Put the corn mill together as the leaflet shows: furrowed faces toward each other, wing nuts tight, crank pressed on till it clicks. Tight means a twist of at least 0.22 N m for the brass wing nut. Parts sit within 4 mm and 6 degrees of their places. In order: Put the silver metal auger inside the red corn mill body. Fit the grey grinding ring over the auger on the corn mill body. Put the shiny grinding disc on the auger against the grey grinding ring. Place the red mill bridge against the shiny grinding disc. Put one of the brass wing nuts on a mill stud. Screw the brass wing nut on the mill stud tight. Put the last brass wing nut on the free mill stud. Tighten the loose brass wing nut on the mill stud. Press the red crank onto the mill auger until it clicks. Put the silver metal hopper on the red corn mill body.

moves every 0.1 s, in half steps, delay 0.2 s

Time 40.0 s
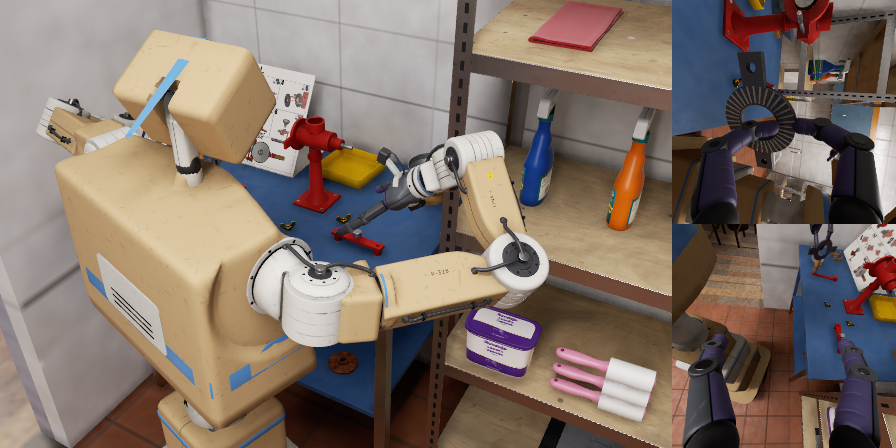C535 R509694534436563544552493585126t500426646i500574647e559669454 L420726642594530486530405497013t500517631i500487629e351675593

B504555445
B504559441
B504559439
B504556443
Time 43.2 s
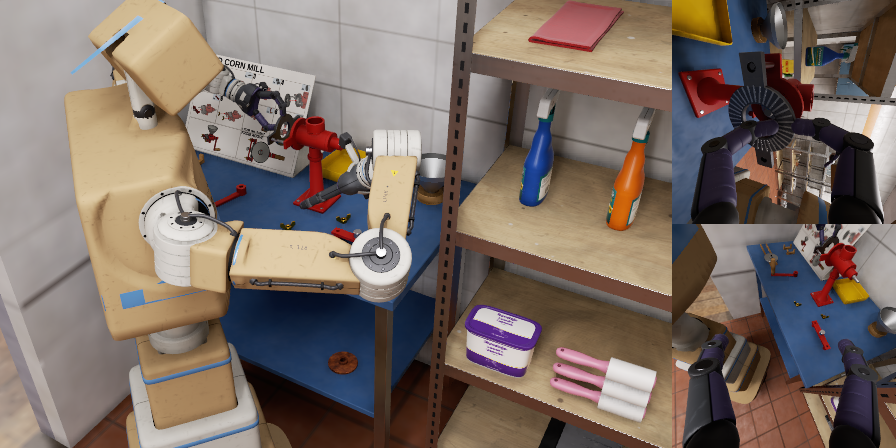C535 R497694551457563565580493560126t500426646i500574647e513669457 L461721682582532453528405485013t500516630i500487630e372668665

L498496496
hold
L498492496
L503492490
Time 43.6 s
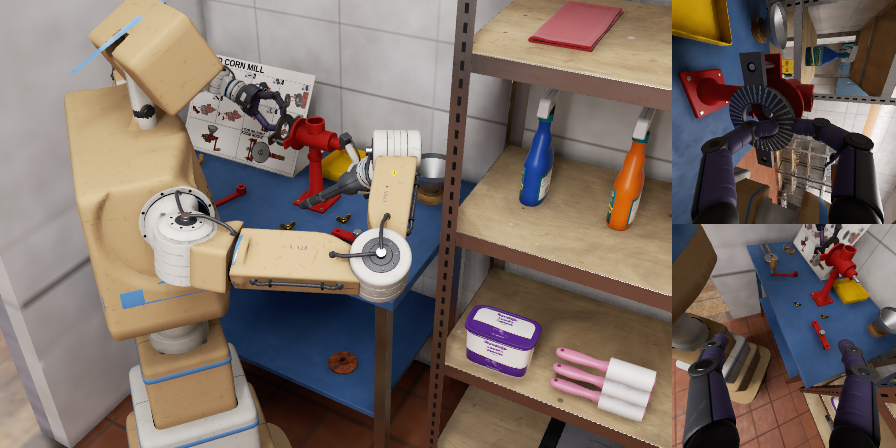C535 R497694551457563565580493560126t500426646i500574647e513669457 L461721682582532453528405485013t500516629i500487630e372668665

L506494487
L503494488
L501494494
hold
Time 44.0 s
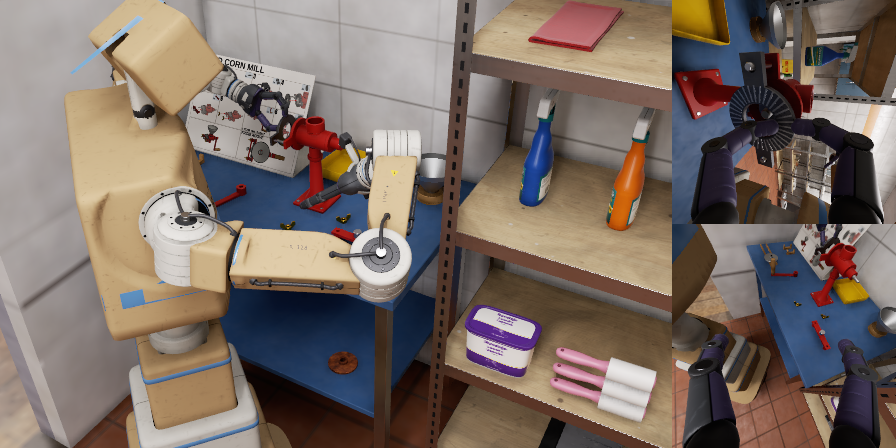C535 R497694551457563565580493560126t500426646i500574647e513669457 L463721681582532453528405485013t500516629i500487630e372668665

hold
hold
L497496494t500493497i500515490
Lt500501500i500501500
Lt500502500i500498500
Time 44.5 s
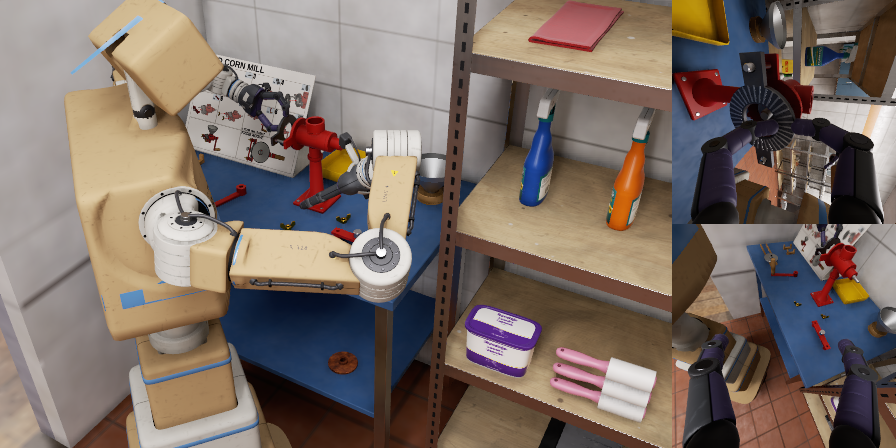C535 R497694551457563565580493560126t500426646i500574647e513669457 L463721681582532453528405485012t500516629i500487630e372669665

L492494497t500504500i500496499
L479496504t500509500i500490499
L473498509498500498500t500505500i500493500
L477506506493500487500t500506501i500491500
